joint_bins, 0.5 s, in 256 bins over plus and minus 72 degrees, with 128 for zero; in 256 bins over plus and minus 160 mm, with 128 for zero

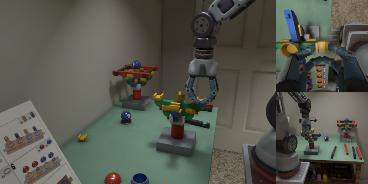R joints 18 -11 142 -1 49 162, 558 -83 984, 0 -1 -100, -100 -1 0, 28, tips 18 -22 147, 18 22 147, -18 6 142, -18 -6 142. Torso joints 345. Base. Camera 494 672 1263, 35 -88 -32, -93 -36 -2

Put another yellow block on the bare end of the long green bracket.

128 128 128 128 128 128 72 128 123 128 128 134 128 128 134 129 128 122 129 128 128 128 128
